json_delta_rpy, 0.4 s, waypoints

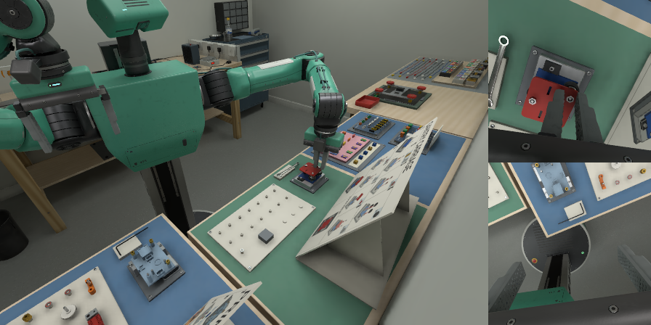R 363 -177 341, 0 0 -100, 0 -100 0, 110. L 446 426 69, 1 0 -100, 91 42 1, 14. Camera 891 -115 556, -71 40 -58, 52 85 -5

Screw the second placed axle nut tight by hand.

{"right": {"position": {"x": 0.3, "y": -0.2, "z": -0.1}, "rotation": {"roll": 0.1, "pitch": 0.0, "yaw": 0.0}}, "left": {"position": {"x": 0.1, "y": -0.1, "z": -0.3}, "rotation": {"roll": -0.1, "pitch": 0.2, "yaw": 0.2}, "grip": 0.00}}
